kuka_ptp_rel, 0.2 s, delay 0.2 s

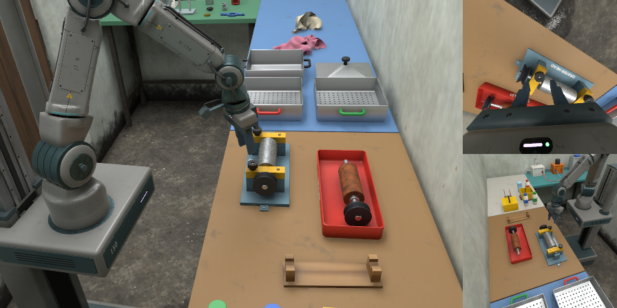R joints -70 22 -45 117 24 41 151, 452 239 1017, 14 8 -99, -62 78 -3, 42. Torso joints 546. Camera 646 -730 1647, -20 81 -55, 98 20 -5

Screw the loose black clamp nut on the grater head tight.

PTP_REL {A1 -1.84, A2 -4.44, A3 -0.45, A4 2.59, A5 -4.70, A6 -3.16, A7 -1.97}
